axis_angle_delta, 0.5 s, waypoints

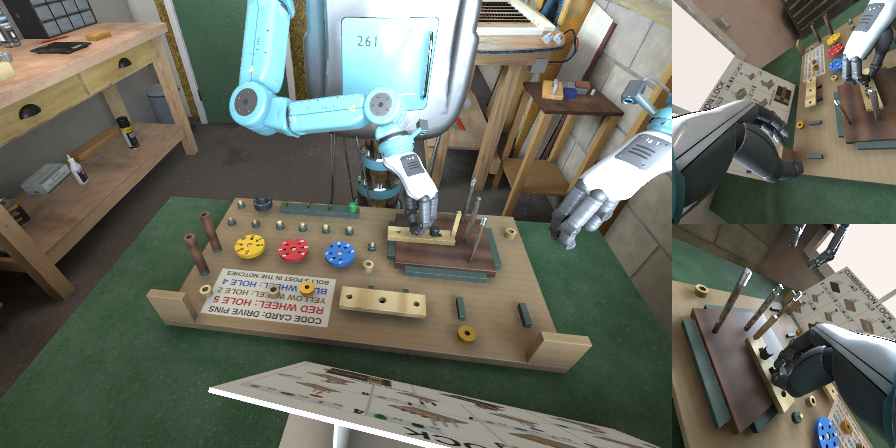R 421 78 869, 9 4 -100, 87 49 10, 8, tips 16 38 123, 23 59 124, 5 61 124. L 546 278 986, 0 0 -100, -57 82 0, 42, tips 15 -18 125, 24 -75 126, 6 -75 125. Base. Camera 925 5 1306, -74 -12 -66, -14 99 -3

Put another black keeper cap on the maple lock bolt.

right position: 0.0 0.0 -0.4; gripper: 0.0; thumb: 0.0 1.2 -0.4; index: 0.0 -0.5 -0.2; middle: 0.1 -0.8 -0.3
left gripper: 4.2; thumb: 0.0 0.0 0.0; index: 0.0 0.0 0.0; middle: 0.0 0.0 0.0
base: 0.0 0.0 0.0
